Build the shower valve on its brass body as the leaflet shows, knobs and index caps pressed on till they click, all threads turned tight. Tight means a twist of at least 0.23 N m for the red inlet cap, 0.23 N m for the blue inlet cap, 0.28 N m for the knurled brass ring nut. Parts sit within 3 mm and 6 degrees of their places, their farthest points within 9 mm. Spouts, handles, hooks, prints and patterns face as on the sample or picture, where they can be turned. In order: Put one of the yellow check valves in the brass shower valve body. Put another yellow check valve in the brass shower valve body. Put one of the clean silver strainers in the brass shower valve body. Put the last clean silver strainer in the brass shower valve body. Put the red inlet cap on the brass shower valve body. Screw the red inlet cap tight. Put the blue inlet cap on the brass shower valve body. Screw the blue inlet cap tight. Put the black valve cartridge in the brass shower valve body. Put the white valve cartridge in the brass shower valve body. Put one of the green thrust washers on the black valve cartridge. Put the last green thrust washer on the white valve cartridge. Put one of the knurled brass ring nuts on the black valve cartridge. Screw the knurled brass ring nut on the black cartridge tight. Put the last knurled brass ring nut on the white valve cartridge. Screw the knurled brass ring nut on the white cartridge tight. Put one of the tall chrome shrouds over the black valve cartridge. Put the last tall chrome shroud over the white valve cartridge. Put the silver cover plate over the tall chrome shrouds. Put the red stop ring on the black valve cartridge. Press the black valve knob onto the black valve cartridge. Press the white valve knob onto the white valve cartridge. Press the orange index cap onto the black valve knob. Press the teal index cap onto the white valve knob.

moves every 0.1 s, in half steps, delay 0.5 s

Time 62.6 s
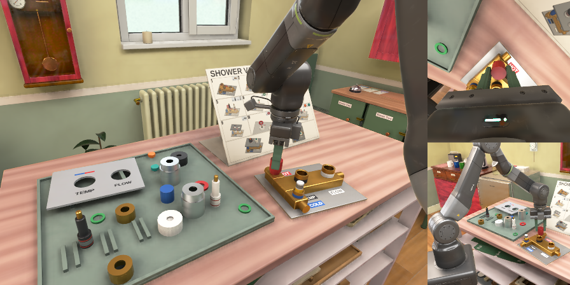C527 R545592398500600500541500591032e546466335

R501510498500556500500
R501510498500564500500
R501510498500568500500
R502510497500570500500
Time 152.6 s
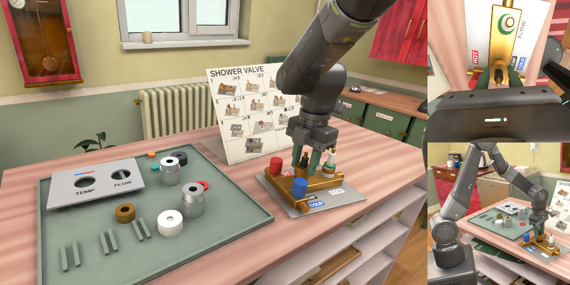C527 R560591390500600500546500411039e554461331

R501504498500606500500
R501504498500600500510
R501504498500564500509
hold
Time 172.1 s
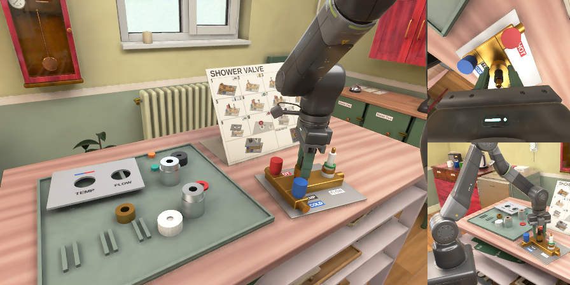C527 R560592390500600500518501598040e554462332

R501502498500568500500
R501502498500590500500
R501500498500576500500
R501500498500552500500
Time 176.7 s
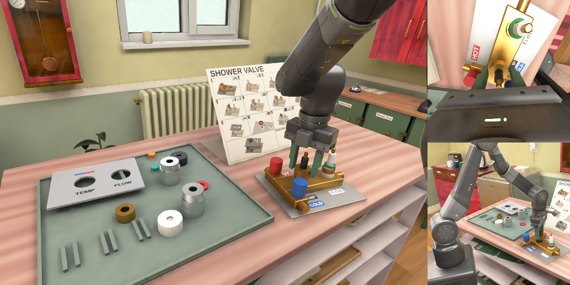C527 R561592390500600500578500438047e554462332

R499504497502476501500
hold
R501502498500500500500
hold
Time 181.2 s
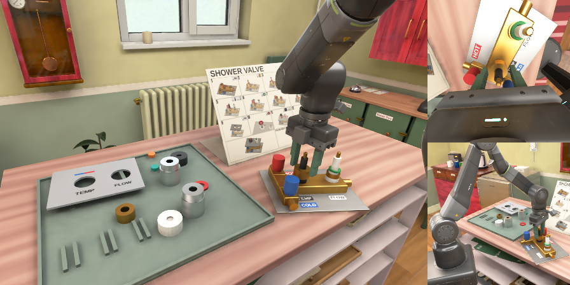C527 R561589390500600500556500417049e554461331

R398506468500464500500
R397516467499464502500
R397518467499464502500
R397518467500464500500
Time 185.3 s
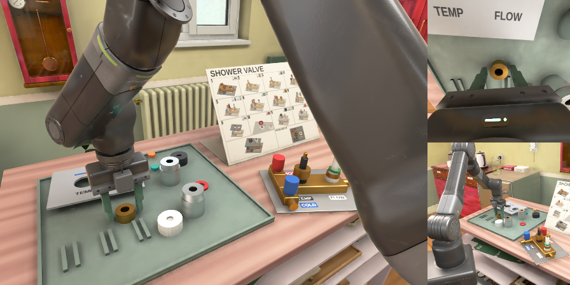C527 R455602359500600500584500554052e498476313

hold
hold
hold
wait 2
R504478501
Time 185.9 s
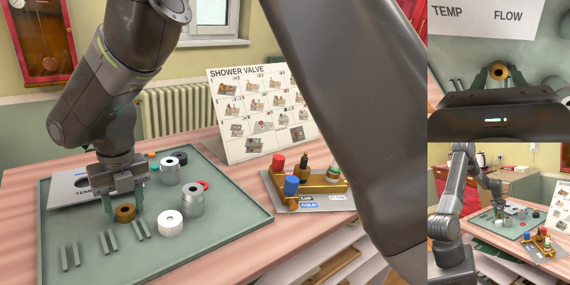C527 R455602359500600500584500554042e498476313

R511454502500498500500
R530436506500484500500
R553432511500470500500
R576438519500462500500
R594450524500462500500
R603464525500462500500
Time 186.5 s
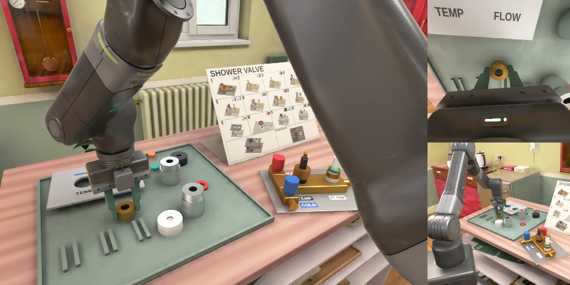C527 R455599359500600500584500554039e499475312

R605472527500462500500
R607476528501462498500
R609478527501462498500
R609480527500462500500
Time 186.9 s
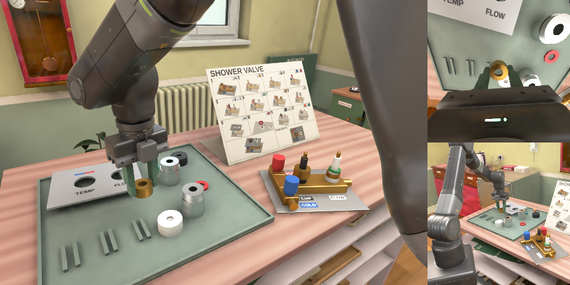C527 R465587361500600500572500569039e510466310

R608480526500462500500
R608480526501462498500
R608480526501462498500
R609480527501462498500
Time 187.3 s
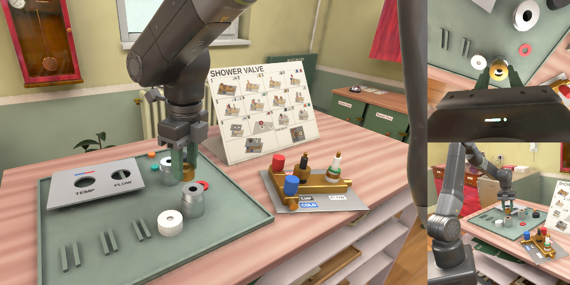C527 R490580368499600500547500588039e524459310

R609478527501462498500
R608480526501462498500
R607480528500462500500
R608480529500462500500
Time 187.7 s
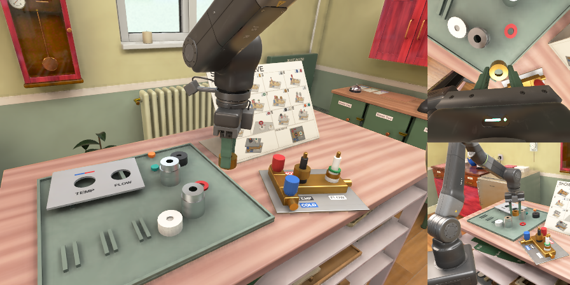C527 R513575374499600500521500598039e536454310

R608480529501462498500
R608480526501462498500
R608484526501462498500
R609494527501462498500
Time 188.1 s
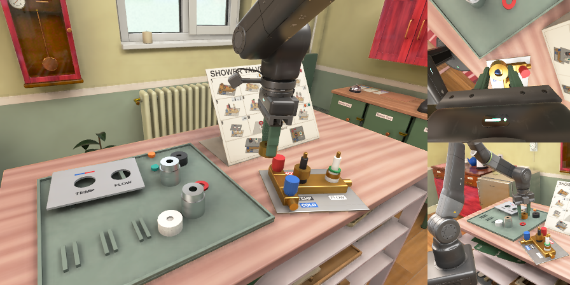C527 R536571380499600500492500600039e547452311

R604506528501462498500
R582524521499462497500
R556538513499462497500
R529540507500470500500
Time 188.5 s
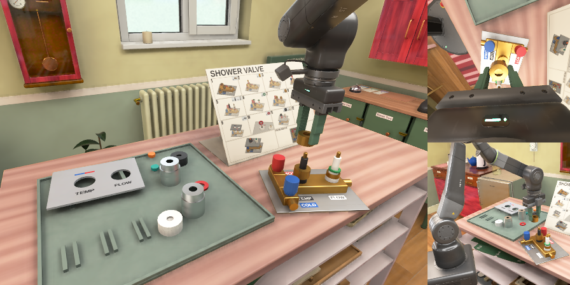C527 R560566386499600500465500594039e556451312

R511534502502478501500
R501520498
R499506497500496500500
R499500497
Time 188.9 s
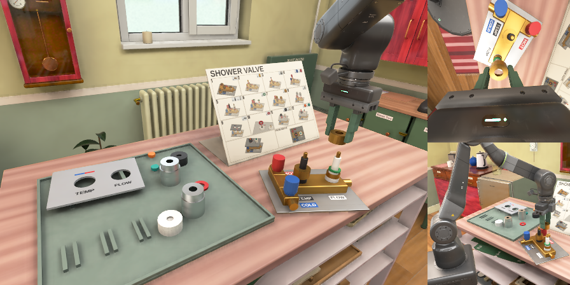C527 R579569391500600499440501580039e563454318

hold
hold
hold
hold
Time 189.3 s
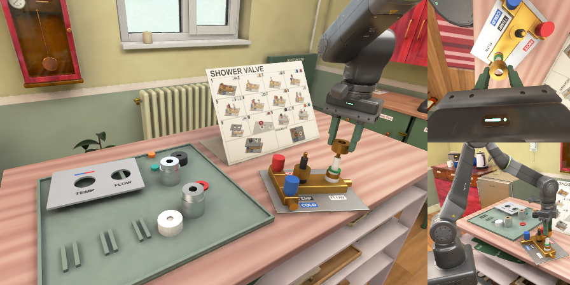C527 R582575392500600500430500571039e565456323

R498502496
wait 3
R499520497
R499540497501500498500
R499550497
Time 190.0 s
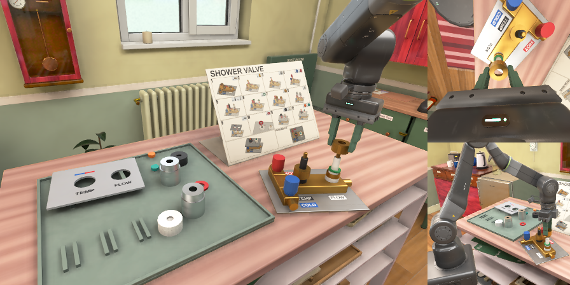C527 R582575391500600499430500571039e565456324

R498548499
R501546498
R501542498
R499530497
R499518497
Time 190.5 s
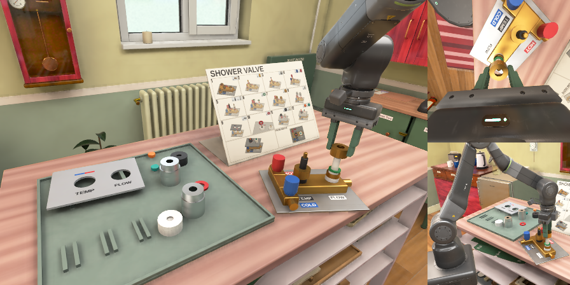C527 R582579391500600499430500571039e565458326

R499508497
hold
hold
R501504498500546500500
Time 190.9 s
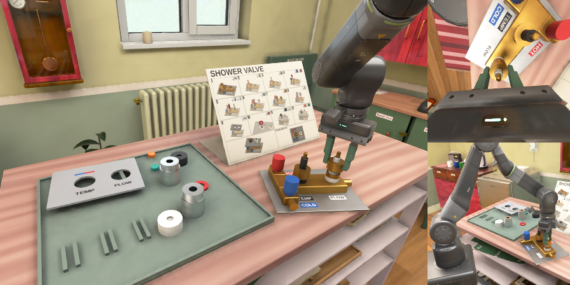C527 R582589391500600499430501571039e565462332

R501504498500590500500
R499504497500608500500
R499504497500610500500
R499504497500612500500
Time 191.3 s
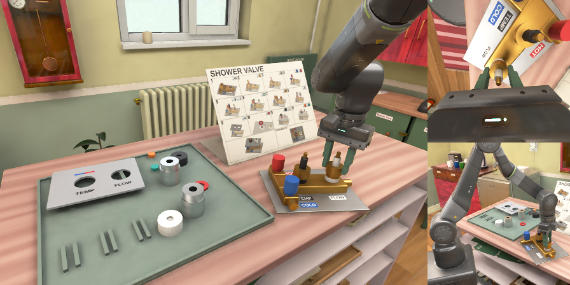C527 R582591391500600500430500571039e565462333

R499504497500612500500
R499504497500612500500
R499504497500612500500
R501504498500612500500
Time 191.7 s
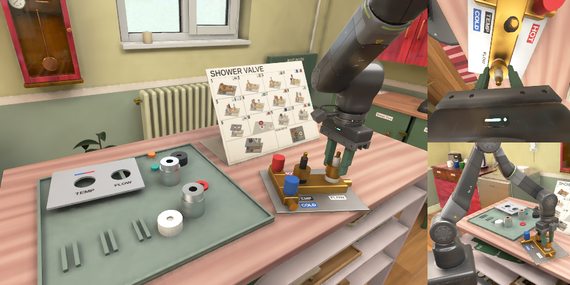C527 R582591391500600500474500597039e565462333

R501504498500612500500
R499504497500610500500
R499504497500610500500
R499504497500612500500
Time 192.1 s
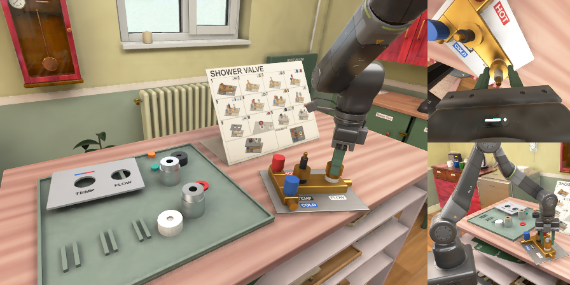C527 R582591391500600500552500585039e565462333

R499504497500612500500
R499502497500612500500
R499502497500612500500
R499502497500610500500
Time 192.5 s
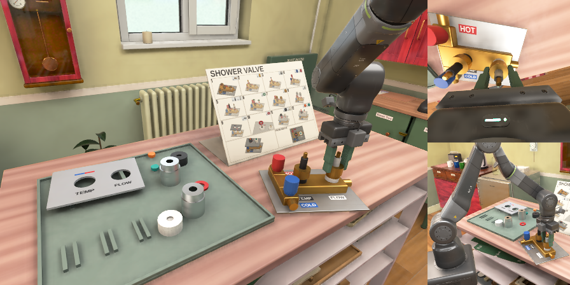C527 R582591391500600500598500521039e565462333

R499502497500610500500
R499502497500610500500
R501502498500610500500
R501502498500610500500
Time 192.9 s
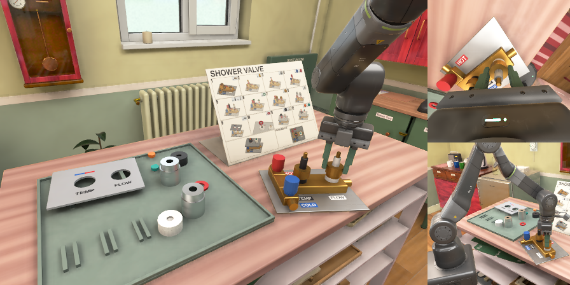C527 R582591391500600500582500443039e565462333

R499502497500610500500
R499502497500610500500
R499502497500610500500
R499502497500610500500
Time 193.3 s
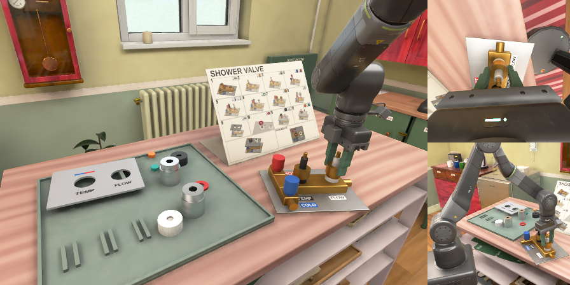C527 R582591391500600500515500401039e565462333

R499502497500602500510
R501502498500566500508
hold
hold
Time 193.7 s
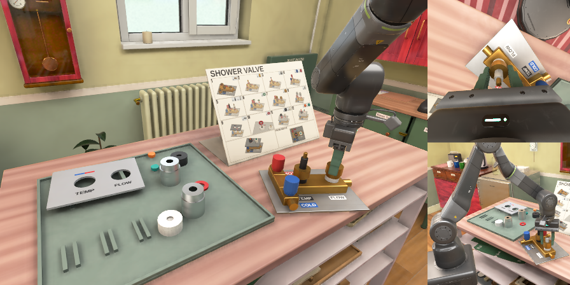C527 R582591391500600500438500421039e565462333

R498500499500492500500
R498500499500454500500
R498502499500412500500
R501502498500392500500
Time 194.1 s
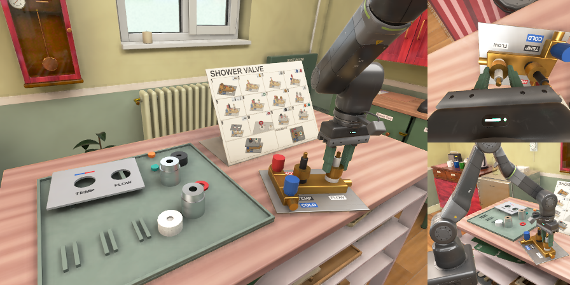C527 R582591391500600500403500478048e565462334

R501502498500390500500
R501500498500390500500
R498500499500388500500
R498500499500388500500
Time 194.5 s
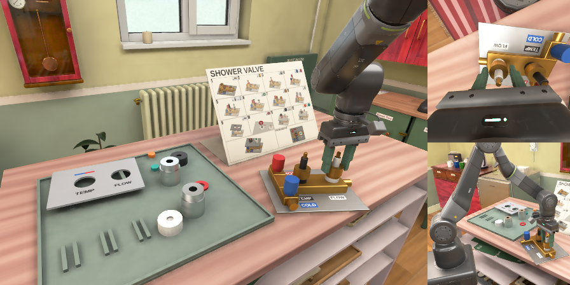C527 R582591391500600500406500466047e565463334

R499502497500390500500
R501502498500390500500
R501500498500388500500
R499500497499388502500
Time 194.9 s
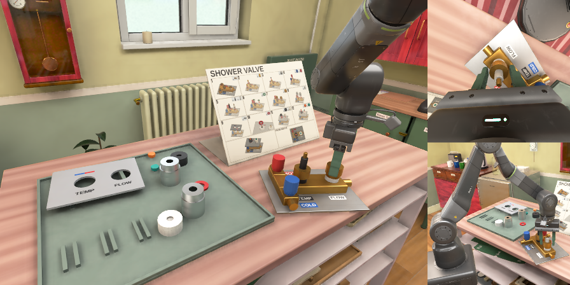C527 R582591391500600500459500409047e565463334

R499502497499390502500
R501502498500390500500
R501500498500388500500
R498500499500388500500
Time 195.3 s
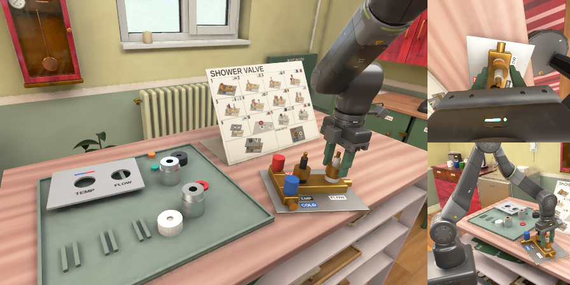C527 R582591391500600500529500404047e565463334

R498502499500390500500
R499502497500390500500
R501500498500388500500
R501500498502388501500
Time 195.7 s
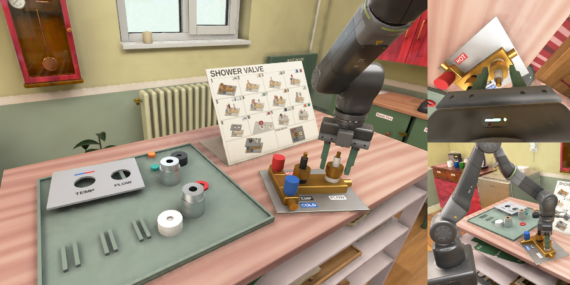C527 R582591391500600500594500466047e565463334

R501502498502388501500
R499502497500390500500
R498500499501390498500
R498500499500388500500
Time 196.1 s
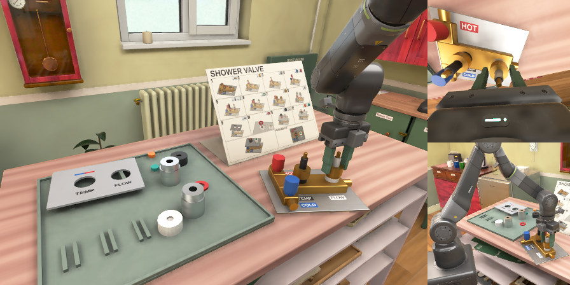C527 R581591391500600499589500546047e565463334

R501500498500388500500
R501502498500390500500
R499502497500390500500
R499502497500388500500
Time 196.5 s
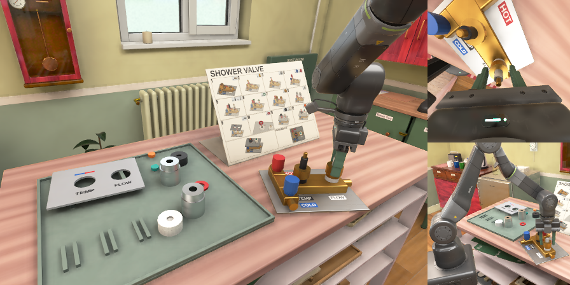C527 R582591391500600500536500593047e565463334

R501500498502396501500
R501500498502434501500
R499500497500476500500
R498502499
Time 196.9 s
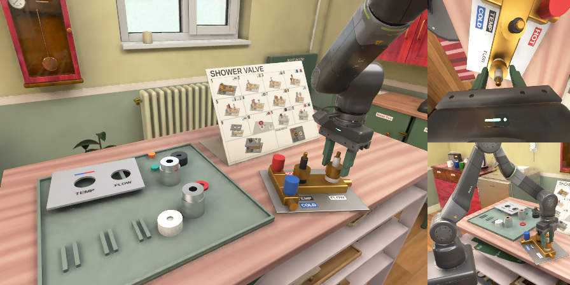C527 R582591391500600500448500585047e565463334

R500502500500500500479
hold
R499500497
hold
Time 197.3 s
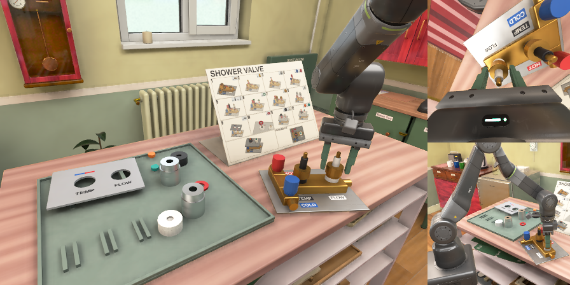C527 R582591391500600500405500532047e565462334

hold
hold
hold
hold
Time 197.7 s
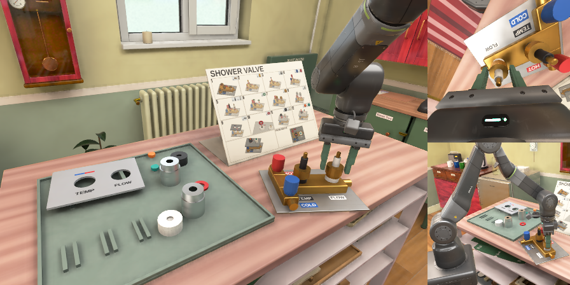C527 R582591391500600500405500530047e565463334

R499500497500546500500
R499500497500592500500
R499500497500610500500
R499500497500612500500
R499500497500612500500
R499500497500612500500
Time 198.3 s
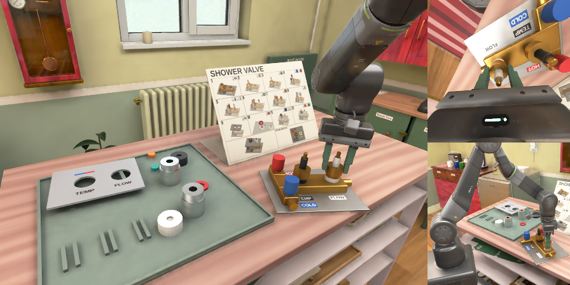C527 R582591391500600500406500534039e565463334

R498500499500612500500
R498500499500612500500
R498498499500610500500
R498498499500610500500
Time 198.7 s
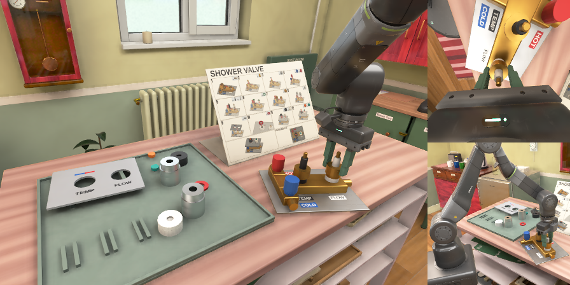C527 R582591391500600500460500591039e565463334

R498498499500612500500
R498498499500612500500
R498498499500612500500
R498498499500612500500
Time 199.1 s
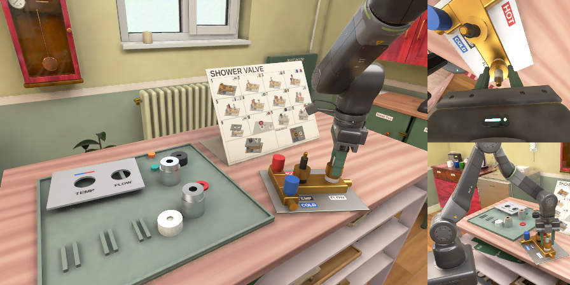C527 R582591391500600500540500592039e565463334

R500498500500610500500
R500498500500610500500
R500498500500612500500
R500498500500612500500
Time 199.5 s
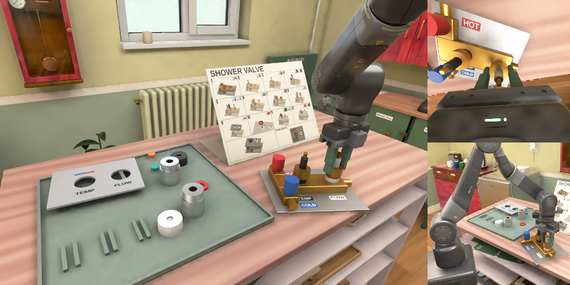C527 R582591391500600500594500533039e565463334

R500498500500612500500
R500498500500612500500
R501498498500610500500
R501498498500610500500
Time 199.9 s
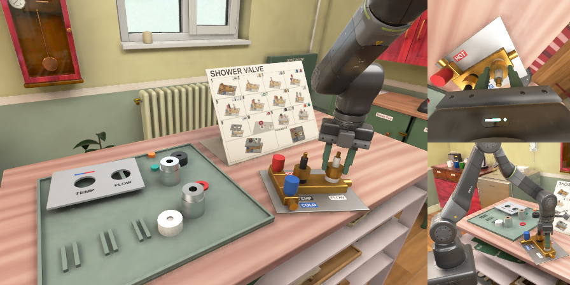C527 R582592391500600500593500463039e565463334

R501498498500612500500
R501498498500612500500
R501496498500612500500
R501496498500612500500
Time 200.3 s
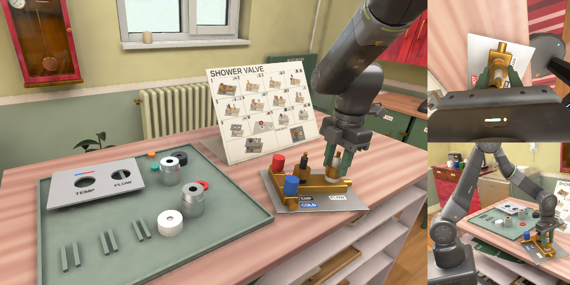C527 R582592391500600500526500403039e565463334

R501496498500612500500
R499496497500604500510
R499496497500566500508
hold
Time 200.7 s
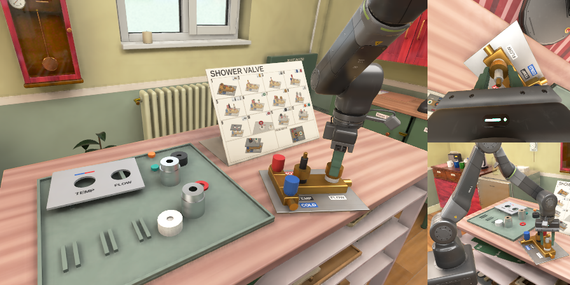C527 R582592391500600500447500415039e565463334

hold
R501502498500492500500
R500504500500454500500
R498502499500414500500
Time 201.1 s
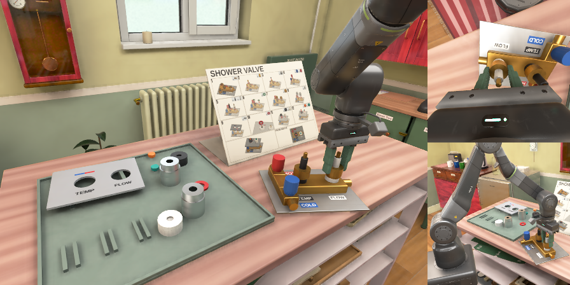C527 R582592391500600500403500476039e565463334

R499500497500394500500
R499500497500388500500
R501502498500388500500
R501502498500388500500
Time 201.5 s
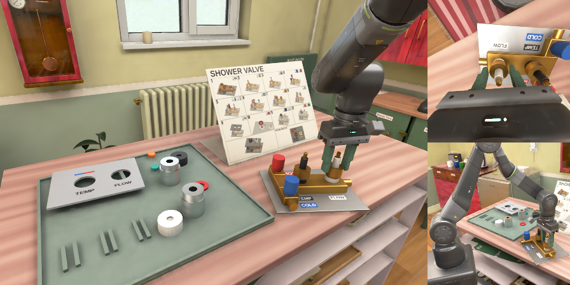C527 R582591391500600500403500474047e565462334

R499502497500390500500
R499500497500390500500
R499500497500388500500
R501500498500388500500
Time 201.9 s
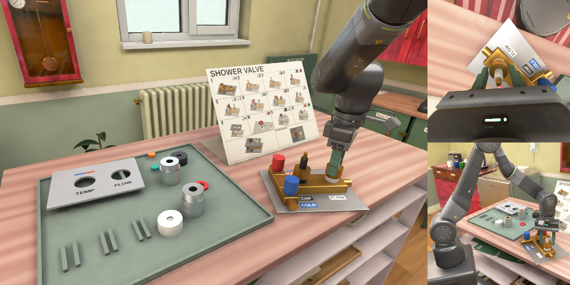C527 R582591391500600500450500414047e565462334

R500502500500390500500
R498502499500390500500
R499500497500388500500
R499500497500388500500
